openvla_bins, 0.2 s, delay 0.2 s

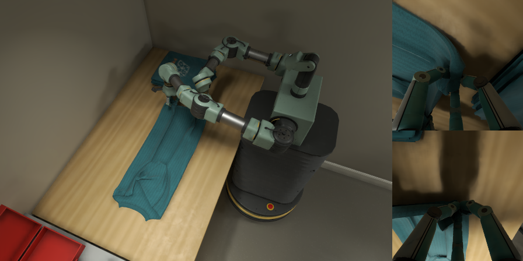R 35 -111 1528, 3 54 84, 61 66 -45, 4, tips 0 -3 147, 8 8 147, -13 8 141. L -132 -166 1568, 3 54 84, -61 -66 44, 1, tips 0 0 145, 15 -7 141, -2 -9 146. Base. Camera 1297, -3 -54 -84

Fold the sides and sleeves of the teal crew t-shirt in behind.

123 130 111 128 128 128 50 128 128 128 128 128 128 128 128 128 123 130 112 128 128 128 50 128 128 128 128 128 128 128 128 128 128 128 128
